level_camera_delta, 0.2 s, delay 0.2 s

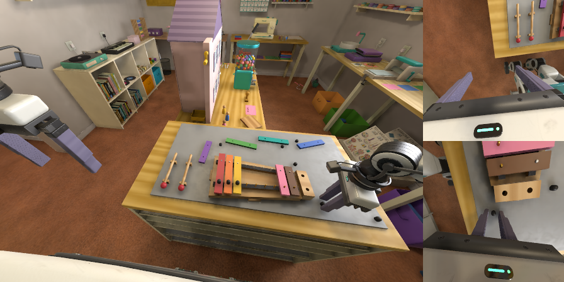R 399 507 182, 0 100 0, 39 0 92, 30. L -340 276 190, 0 100 0, 99 0 -13, 128. Base. Head 8 47. Camera 534, 0 73 69, 100 0 0

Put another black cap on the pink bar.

R500506501500500500470 L500500500 B500500500
